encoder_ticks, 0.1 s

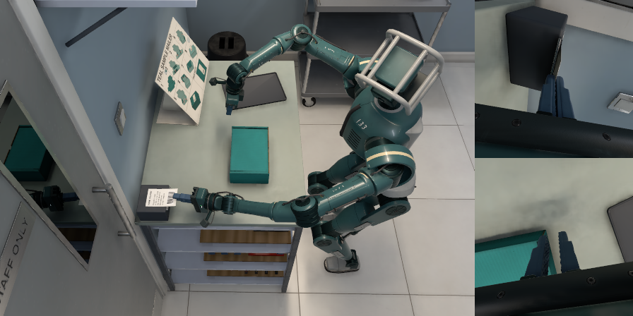R joints 113 23 -115 69 -71 76 41, 601 -153 145, 17 1 -99, 1 -100 -1, 15. L joints 85 29 -117 55 -44 -23 61, 786 231 81, 97 -20 -12, 11 -2 99, 0. Torso joints 346. Base. Camera 517 1005 1438, 3 -58 -82, -100 -3 -1
3329,2307,739,2830,1241,2912,2510,15,3013,2381,718,2678,1547,1785,2747,0,346,0,0,2048

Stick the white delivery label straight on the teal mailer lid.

3329,2307,739,2828,1241,2913,2509,15,3099,2437,660,2830,1690,1740,2631,0,345,0,0,2048
